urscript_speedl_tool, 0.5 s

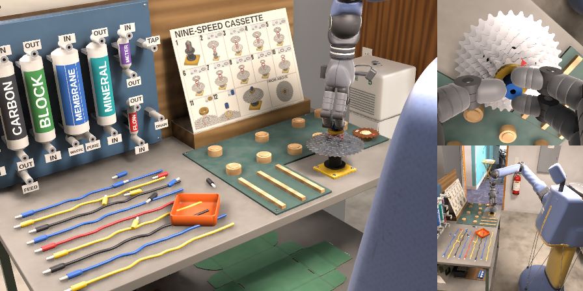R 272 574 1370, -6 100 -5, -40 -7 -91, 4, tips 0 -15 158, 15 10 159, -15 12 160. Camera 1521, -2 41 91, 100 5 0

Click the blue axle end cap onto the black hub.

speedl(in_tool([0.001, -0.001, 0.019, 0.00, 0.00, 0.00]), a=5)
rq_move(255)
set_thumb([0.000, 0.000, 0.000])
set_index([0.000, 0.000, 0.000])
set_middle([0.000, 0.000, 0.000])
